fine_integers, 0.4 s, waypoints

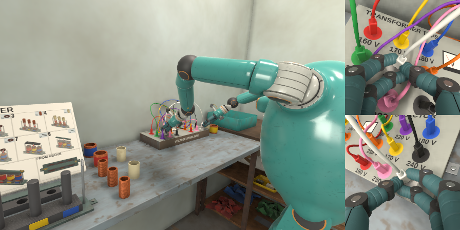R 611 -178 83, 53 52 -67, 46 -84 -29, 0, tips 0 -8 144, 12 12 147, -12 -1 142. L 665 114 82, 74 -6 -67, 14 -96 24, 0, tips 0 5 142, 12 -14 147, -12 4 142. Base. Camera -166 860 411, 71 -67 -21, -68 -73 5
61102,-17840,8346,-24744,-4683,-9298,0,0,-775,14411,1151,1224,14712,-1151,-142,14245,66494,11409,8231,27019,3389,11931,0,0,469,14214,1151,-1387,14694,-1152,387,14170,0,0,0

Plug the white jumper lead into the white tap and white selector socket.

61149,-17836,8033,-24807,-4676,-9173,0,0,1695,12898,1152,-1841,13003,-1151,-1510,13377,66479,11513,7718,26996,3469,11855,0,0,-2255,12313,1151,1716,13043,-1151,1941,13166,4,3,0
